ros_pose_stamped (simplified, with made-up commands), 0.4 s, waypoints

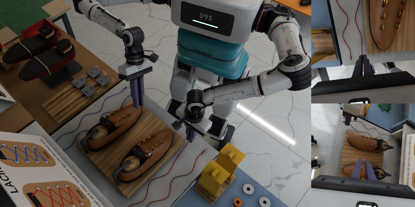R 472 -122 181, 42 23 -88, 90 -26 36, 15. L 457 99 62, 0 -1 -100, -22 -97 1, 4. Base. Camera 967 264 1071, -48 -30 -82, -47 88 -4
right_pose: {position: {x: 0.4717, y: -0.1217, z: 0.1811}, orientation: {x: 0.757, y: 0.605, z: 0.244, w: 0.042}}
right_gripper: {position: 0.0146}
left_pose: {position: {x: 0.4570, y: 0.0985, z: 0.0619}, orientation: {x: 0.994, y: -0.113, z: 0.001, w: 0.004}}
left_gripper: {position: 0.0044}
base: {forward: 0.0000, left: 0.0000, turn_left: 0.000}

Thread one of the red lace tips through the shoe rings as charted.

right_pose: {position: {x: 0.4801, y: -0.0994, z: 0.1696}, orientation: {x: 0.765, y: 0.602, z: 0.220, w: 0.063}}
left_pose: {position: {x: 0.4716, y: 0.0909, z: 0.0671}, orientation: {x: 0.996, y: 0.042, z: -0.021, w: 0.076}}
left_gripper: {position: 0.0000}
